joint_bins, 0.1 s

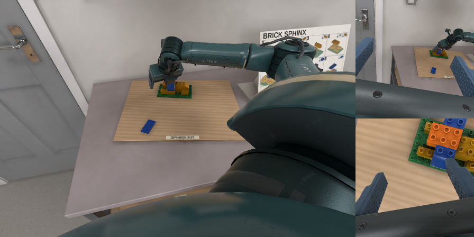R joints 68 69 -73 103 -125 69 57, 540 -401 106, 51 -17 -84, -32 -95 0, 83. L joints 31 40 42 142 -75 88 7, 310 242 435, 65 -76 -7, -76 -65 -5, 110. Torso joints 365. Base. Head -44 47. Camera 87 -55 493, 50 -47 -73, -69 -72 0

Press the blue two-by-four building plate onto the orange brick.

127 130 128 135 131 126 120 194 128 128 128 128 128 128 128 255 128 128 128 128 128 128
